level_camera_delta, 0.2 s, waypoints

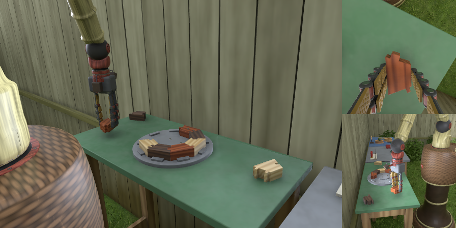R -269 354 975, 0 100 0, -96 0 29, 46. Base. Camera 416, -2 33 94, 100 5 0

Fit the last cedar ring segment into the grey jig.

R511471492500529500490 B500500500
